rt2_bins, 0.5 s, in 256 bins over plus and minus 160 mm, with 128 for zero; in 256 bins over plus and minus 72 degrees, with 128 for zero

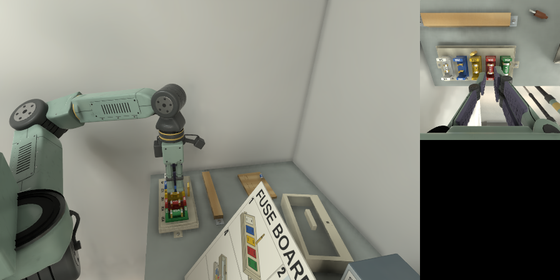R 543 100 112, 0 0 -100, -42 -91 0, 16. Base. Camera 317 -375 524, 52 72 -46, 81 -58 2

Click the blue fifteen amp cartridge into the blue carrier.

0 138 127 128 128 128 122 221 128 128 128
